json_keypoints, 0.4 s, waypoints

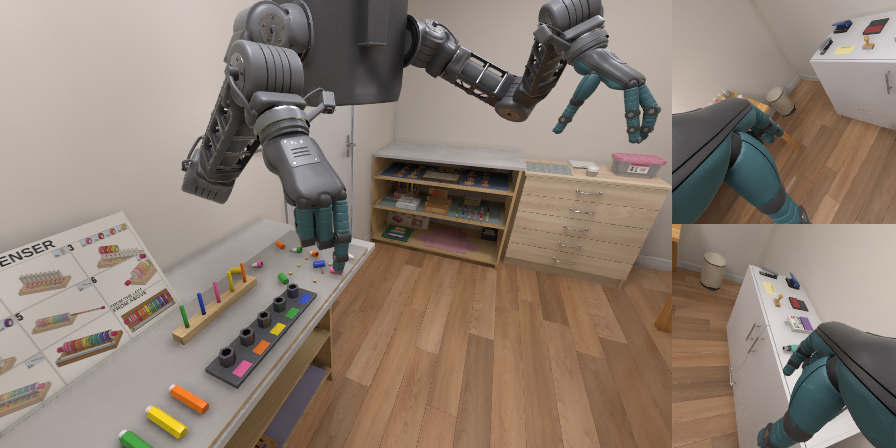R 468 -373 379, 1 5 -100, 99 -13 0, 45, tips 15 4 125, 15 84 126, 6 43 75, -10 40 66. L 543 168 477, 0 0 -100, -100 0 0, 96, tips 15 12 123, 21 -106 124, 4 -106 125, -13 -107 122. Base. Camera 751 -544 570, -75 50 -43, 56 83 -1
{"right": {"points": [467.2, -379.3, 498.9, 435.7, -368.7, 379.2, 500.0, -377.0, 379.1], "thumb": [15.2, 3.8, 124.8], "index": [15.1, 84.0, 125.7], "middle": [6.2, 43.3, 74.5], "ring": [-10.0, 40.2, 66.4]}, "left": {"points": [542.8, 168.4, 597.4, 484.7, 168.3, 477.5, 600.7, 168.3, 477.4], "thumb": [15.1, 12.0, 123.1], "index": [21.1, -105.7, 124.2], "middle": [4.0, -106.2, 125.3], "ring": [-12.5, -106.9, 121.5]}, "base": [0.0, 0.0, 0.000]}

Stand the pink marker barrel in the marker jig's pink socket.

{"right": {"points": [411.8, -469.4, 427.5, 398.5, -445.0, 308.7, 439.0, -461.6, 308.9], "thumb": [15.2, 18.7, 124.9], "index": [15.1, 69.1, 125.7], "middle": [6.1, 43.5, 74.9], "ring": [-9.5, 40.3, 66.5]}, "left": {"points": [542.8, 168.3, 597.5, 484.8, 168.2, 477.5, 600.8, 168.4, 477.5]}, "base": [-0.1, 0.1, 0.000]}
